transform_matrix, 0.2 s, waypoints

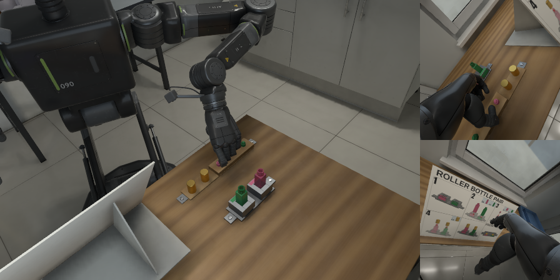R 453 -138 283, 0 0 -100, 100 0 0, 96, tips 15 -12 123, 21 106 124, 4 106 125, -13 107 122, -28 104 102. L 411 286 44, 0 0 -100, -100 8 0, 18, tips 16 -23 106, 17 -69 108, 6 -44 74, -10 -41 66, -21 -39 60. Base. Camera 944 115 641, -70 20 -69, 35 93 -9
right matrix: 0.000 1.000 -0.002 0.453 1.000 0.000 -0.001 -0.138 -0.001 -0.002 -1.000 0.283; gripper: 0.096; thumb: 0.015 -0.012 0.123; index: 0.021 0.106 0.124; middle: 0.004 0.106 0.125; ring: -0.013 0.107 0.122; little: -0.028 0.104 0.102
left matrix: -0.082 -0.997 -0.004 0.411 -0.997 0.082 0.001 0.286 -0.001 0.004 -1.000 0.044; gripper: 0.018; thumb: 0.016 -0.023 0.106; index: 0.017 -0.069 0.108; middle: 0.006 -0.044 0.074; ring: -0.010 -0.041 0.066; little: -0.021 -0.039 0.060
base: 0.000 0.000 0.000

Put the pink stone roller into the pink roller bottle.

right matrix: 0.000 1.000 -0.003 0.453 1.000 0.000 -0.001 -0.138 -0.001 -0.003 -1.000 0.283
left matrix: -0.107 -0.994 -0.003 0.410 -0.994 0.107 -0.004 0.287 0.004 0.002 -1.000 0.035; gripper: 0.017; index: 0.017 -0.067 0.107; middle: 0.006 -0.044 0.073; ring: -0.010 -0.041 0.065; little: -0.021 -0.039 0.059
